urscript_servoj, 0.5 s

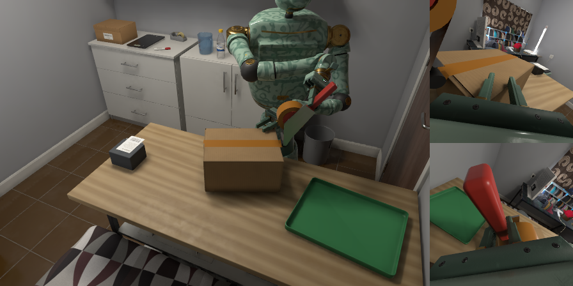R joints 89 -4 -80 85 73 -145 105, 580 29 342, 85 -32 -42, 0 -80 60, 22. L joints 34 11 -61 101 7 -27 36, 477 -141 176, 59 -80 -11, -80 -60 1, 30. Torso joints 343. Base. Camera 1591 -293 919, -80 -4 -60, -3 100 -2
servoj([1.5560, -0.0781, -1.4042, 1.4890, 1.2695, -2.5283, 1.8405]) # right
rq_move(204) # right
servoj([0.5948, 0.1910, -1.0583, 1.7596, 0.1227, -0.4651, 0.6278]) # left
rq_move(185) # left
set_torso([0.343])
set_base([0.000, 0.000, 0.0000])

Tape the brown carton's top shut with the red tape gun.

servoj([1.5376, -0.1944, -1.5243, 1.3221, 1.2046, -2.4939, 1.7559]) # right
rq_move(255) # right
servoj([0.6019, 0.1897, -1.0708, 1.7402, 0.1410, -0.4836, 0.6314]) # left
